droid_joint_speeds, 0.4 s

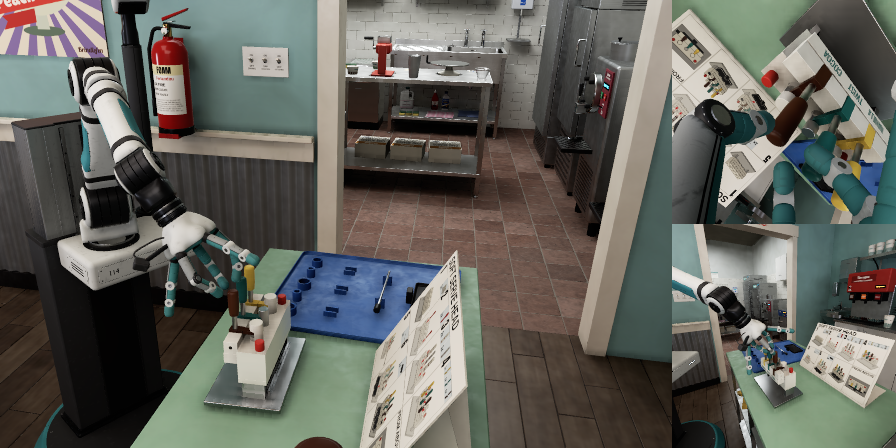R joints 16 12 98 35 46 -153, 683 -68 229, 54 27 -80, -47 88 -2, 34, tips 0 -25 146, 112 -36 130, 15 20 147, -15 20 147, -112 -36 130. Torso joints 553. Camera 1489 -605 756, -64 66 -39, 72 70 1

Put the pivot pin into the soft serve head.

[0.03, -0.08, -0.08, -0.07, 0.15, 0.09, 0.78, 0.000, 0.000, 0.000, 0.000, 0.000, 0.000, 0.000, 0.000, 0.000, 0.000, 0.000, 0.000, 0.000, 0.000, 0.000, 0.000]
